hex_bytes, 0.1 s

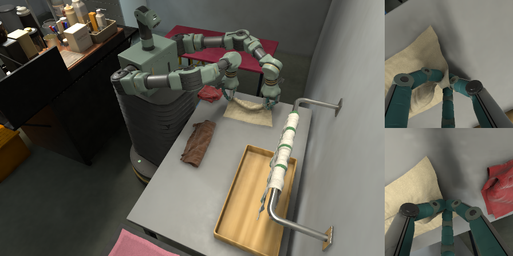R 166 915 1083, 0 100 0, -11 0 99, 0, tips 0 -14 145, 4 -2 147, -6 0 147. L 376 916 997, 13 99 -6, 92 -14 -37, 6, tips 0 1 147, 18 -10 143, -9 -7 147. Base. Camera 1769, -3 73 68, 100 4 0

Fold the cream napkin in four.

8048097BD800800800F2A8008008008008008008008008007FF8077C4800800800EC8800800800800800800800800800800800800
